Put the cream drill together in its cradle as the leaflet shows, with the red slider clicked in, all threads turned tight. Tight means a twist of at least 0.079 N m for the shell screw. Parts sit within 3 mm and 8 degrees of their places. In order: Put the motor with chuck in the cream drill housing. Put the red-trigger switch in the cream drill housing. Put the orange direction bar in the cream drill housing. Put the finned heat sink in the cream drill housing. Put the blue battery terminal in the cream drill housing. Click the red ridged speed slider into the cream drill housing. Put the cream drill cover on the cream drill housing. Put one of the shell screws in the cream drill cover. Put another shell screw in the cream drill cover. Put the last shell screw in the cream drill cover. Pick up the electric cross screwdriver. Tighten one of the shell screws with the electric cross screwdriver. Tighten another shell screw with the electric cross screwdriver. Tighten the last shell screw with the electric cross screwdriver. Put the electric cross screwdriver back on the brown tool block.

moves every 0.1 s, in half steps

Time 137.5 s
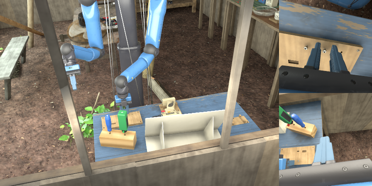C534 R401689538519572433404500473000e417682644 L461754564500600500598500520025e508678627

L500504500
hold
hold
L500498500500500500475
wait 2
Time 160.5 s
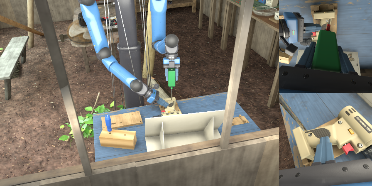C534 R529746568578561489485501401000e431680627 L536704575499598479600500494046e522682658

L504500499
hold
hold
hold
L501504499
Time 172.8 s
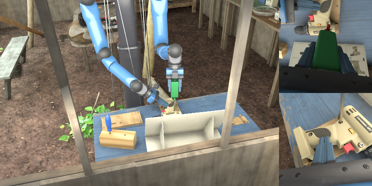C534 R529747569578561489485501401000e431680627 L538709554498598479600500494046e526682639

hold
hold
hold
hold
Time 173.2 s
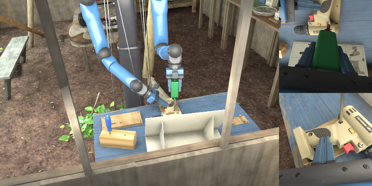C534 R529747569578561489485501401000e431680627 L538709554499598479600500495046e526682639

hold
hold
hold
hold
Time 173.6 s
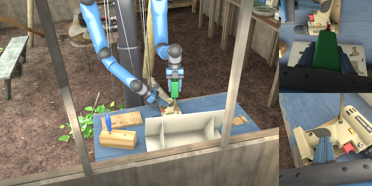C534 R529747569578561489485501401000e431680627 L538709554499598478600500496046e526682639

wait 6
L501506499501502499500
L501502499501498499500
L503496500
L503490500
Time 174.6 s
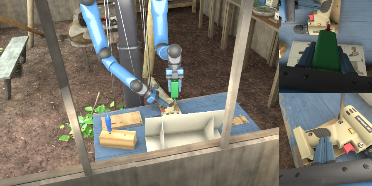C534 R529747569578561489485501401000e431680627 L538709554499598479600500497046e526682639

L503480500500504500500
L503474500500506500500
L501474499
L496476496500502500500
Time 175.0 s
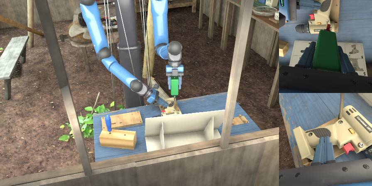C534 R529747569578561489485501401000e431680627 L538705554499598479600500494046e526682637

L473486490
L449496485
L434502484
L432506482
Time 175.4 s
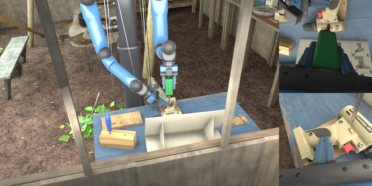C534 R529747569578561489485501401000e431680627 L530703552499598479600499494046e525681635

L453510487
L476512493
L494508497
hold
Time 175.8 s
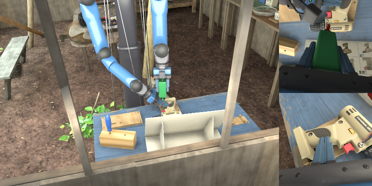C534 R529747569578561489485501401000e431680627 L521706549499598479600499493046e523681635

L503500500
hold
hold
L501504499
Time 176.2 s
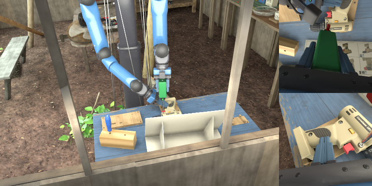C534 R529747569578561489485501401000e431680627 L521706549499598479600500493046e524681635

L501512499
L503512500
L503510500
L503508500
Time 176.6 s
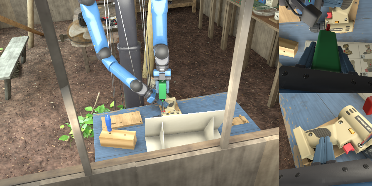C534 R529747569578561489485501401000e431680627 L521708549499598479600500493046e524681636

L503510500
hold
hold
L504512499
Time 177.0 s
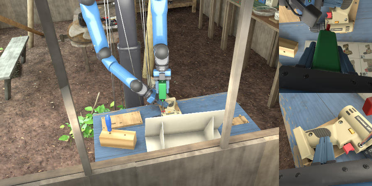C534 R529747569578561489485501401000e431680627 L521708549499598479600500493046e524681636

hold
hold
hold
hold
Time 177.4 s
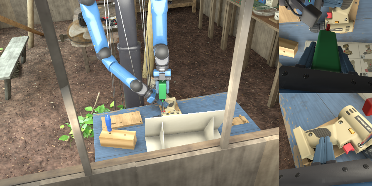C534 R529747569578561489485501401000e431680627 L521708549499598479600500493046e524681636

hold
L503512500
hold
hold
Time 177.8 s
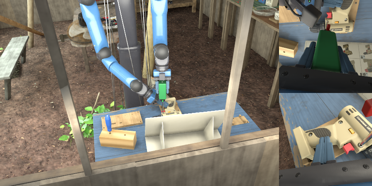C534 R529747569578561489485501401000e431680627 L521708549499598478600500494046e524681636

hold
hold
hold
L504512499
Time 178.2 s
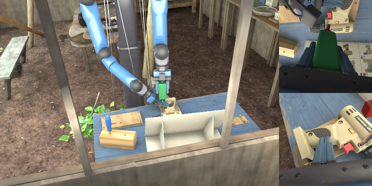C534 R529747569578561489485501401000e431680627 L521709549499598479600500493046e524681636

hold
hold
hold
hold
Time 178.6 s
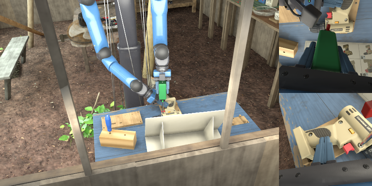C534 R529747569578561489485501401000e431680627 L521709549499598479600500493046e524681636

L503512500
hold
hold
hold
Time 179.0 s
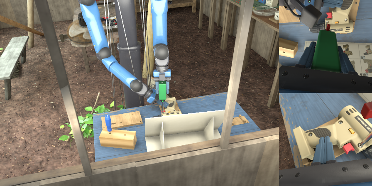C534 R529747569578561489485501401000e431680627 L521709549499598479600500494046e524681636

hold
hold
L503512500
hold
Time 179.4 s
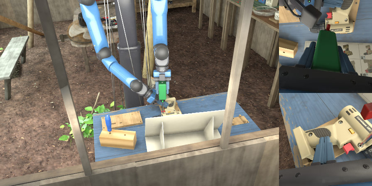C534 R529747569578561489485501401000e431680627 L521709549499598479600500494046e524681636

hold
hold
hold
hold
hold
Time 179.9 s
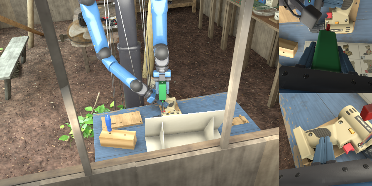C534 R529747569578561489485501401000e431680627 L521709549499598478600500494046e524681636

hold
hold
hold
hold
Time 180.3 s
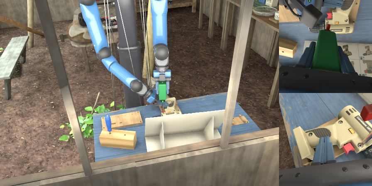C534 R529747569578561489485501401000e431680627 L521709549499598478600500496046e524681636

hold
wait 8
L503506500501502501500
L503500500501500501500
L503494500
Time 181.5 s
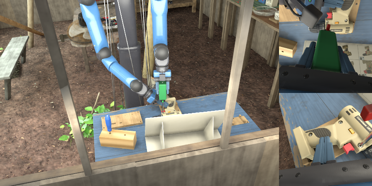C534 R529747569578561489485501401000e431680627 L521709549499598479600500496046e524681636

L503486500
L503474500500504500500
L500464500500506500500
L500454500
